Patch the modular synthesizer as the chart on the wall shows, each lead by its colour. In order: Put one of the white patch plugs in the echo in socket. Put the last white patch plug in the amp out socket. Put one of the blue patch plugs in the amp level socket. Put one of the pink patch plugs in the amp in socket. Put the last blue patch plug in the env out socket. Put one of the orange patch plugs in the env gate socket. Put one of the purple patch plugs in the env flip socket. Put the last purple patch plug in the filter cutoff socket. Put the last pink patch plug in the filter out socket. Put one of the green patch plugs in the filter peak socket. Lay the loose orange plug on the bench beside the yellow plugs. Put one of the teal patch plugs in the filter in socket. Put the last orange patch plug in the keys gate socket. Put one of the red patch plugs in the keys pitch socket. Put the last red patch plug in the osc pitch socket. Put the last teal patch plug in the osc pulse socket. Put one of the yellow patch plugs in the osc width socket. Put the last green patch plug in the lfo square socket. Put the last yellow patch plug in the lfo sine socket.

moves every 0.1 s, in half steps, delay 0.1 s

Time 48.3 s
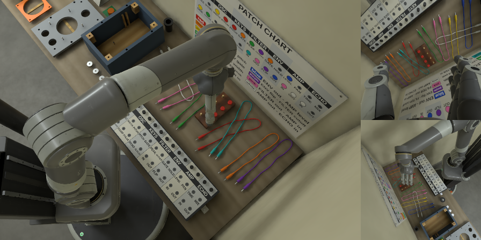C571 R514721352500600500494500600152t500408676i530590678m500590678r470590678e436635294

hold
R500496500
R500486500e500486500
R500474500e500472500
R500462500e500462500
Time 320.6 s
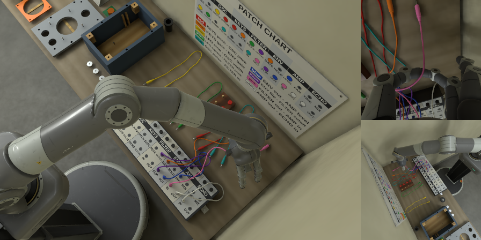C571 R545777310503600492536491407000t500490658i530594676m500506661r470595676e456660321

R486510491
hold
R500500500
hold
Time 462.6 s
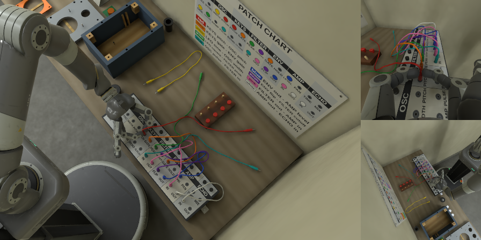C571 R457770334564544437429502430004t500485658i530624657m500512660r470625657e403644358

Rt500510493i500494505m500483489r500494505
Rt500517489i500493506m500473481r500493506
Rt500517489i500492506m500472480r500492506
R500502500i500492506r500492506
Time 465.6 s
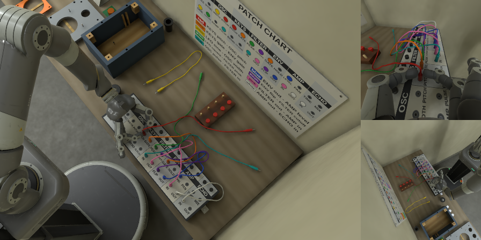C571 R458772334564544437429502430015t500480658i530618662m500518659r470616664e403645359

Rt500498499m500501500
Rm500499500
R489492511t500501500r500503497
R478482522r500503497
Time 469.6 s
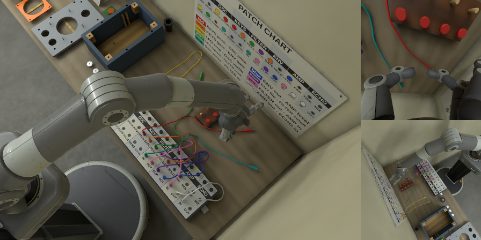C571 R546778341524597493557492582025t500475658i530624657m500523660r470624657e453653320

R502500499
hold
R500502500
R501516497499498498500
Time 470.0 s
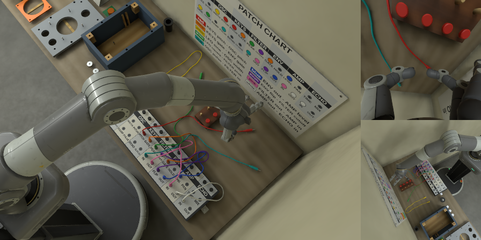C571 R546778341525597491556493583025t500475658i530624657m500523660r470624657e453654321

R503532497499496498500
R502542495502496499500
R502544495
R500536496500498500500
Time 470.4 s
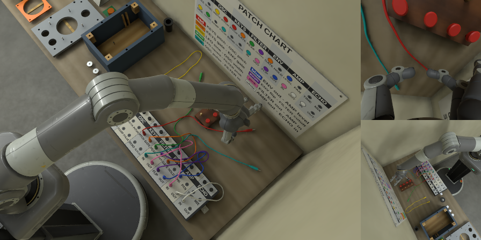C571 R547784340526596492554493584025t500475658i530624657m500523660r470624657e455657321

R498526501
R499516503
R500512500
hold
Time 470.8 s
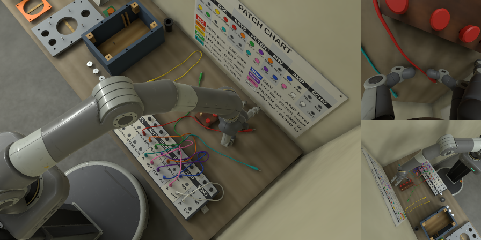C571 R547790340526596492553493584025t500475658i530624657m500523660r470624657e457661321

R500506500
Rt500499501
hold
Rt500502501m500497500
Rt500504501m500495500
Rm500495500
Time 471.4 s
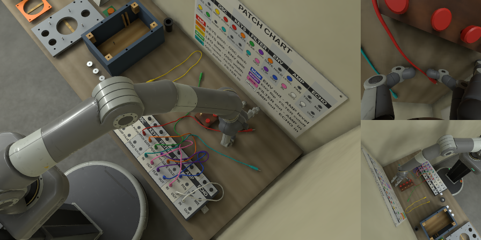C571 R547791340525596492553493584023t500476657i530624657m500522660r470624657e457662321

Rt500503501m500495500
Rt500503501m500495500
Rm500495500
Rt500503500m500495500
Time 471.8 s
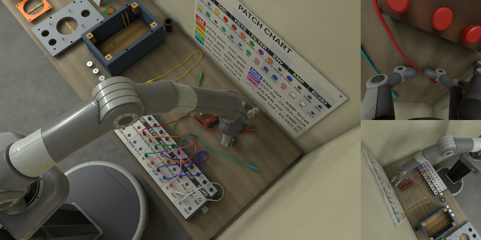C571 R547791339525596492553493584013t500480657i530624657m500516660r470624657e457662321

Rt500503500m500495500
Rt500504501m500495500
Rm500495500
Rt500504501m500495500
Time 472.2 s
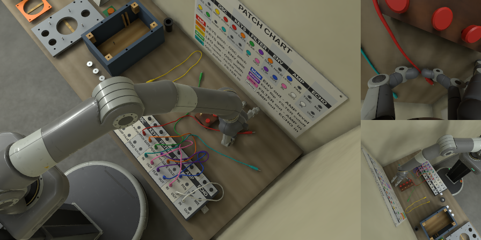C571 R547791340526596492553493584004t500483657i530624657m500511660r470624657e457662321

Rt500504501m500494500
Rt500504500m500494499
Rt500502500m500498499
Rt500504498i500498502m500492495r500498502
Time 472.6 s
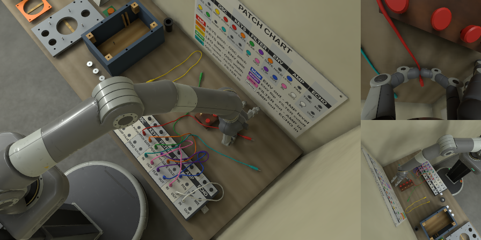C571 R547790340526596492553493584000t500486658i530624657m500508661r470624657e457662321

Rt500508495i500494505m500485490r500493506
Rt500512493i500493506m500479486r500493506
R501500502i500492506m500481487r500492506
R501496502i500492506r500492506
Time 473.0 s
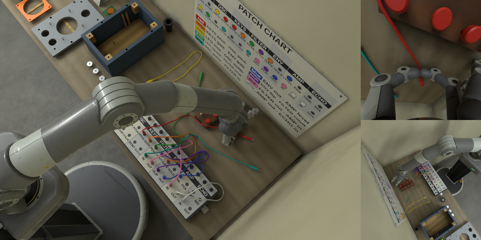C571 R547791340526596492553493584000t500487657i530620661m500506660r470619662e457662321

R500486500i500492506r500492506
R499476498i500492505r500492505
R500466500t500510494i500492505m500482488r500492505
R500462500t500507497i500492505m500488493r500492505
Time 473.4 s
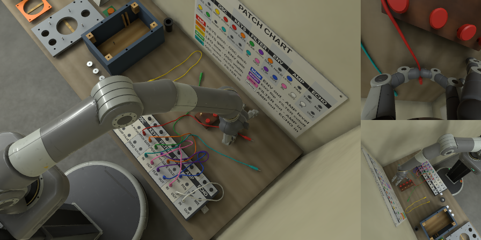C571 R547788340526596492553492584000t500487657i530611668m500506660r470610669e456660320

R498462501t500505498i500492505m500490495r500492505
R500464500i500492505r500493504
R500478500t500506497i500493503m500490494r500496502
R500492500
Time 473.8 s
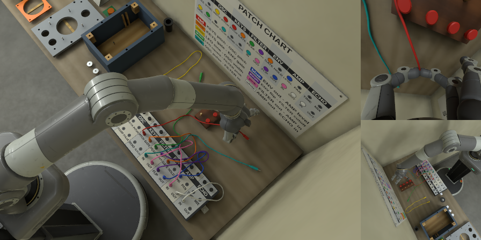C571 R547780340526596492553492584000t500486658i530601674m500506661r470600674e454654320

R500500500i500497501r500499500
Ri500498501r500499500
Rr500498501
Rr500497501
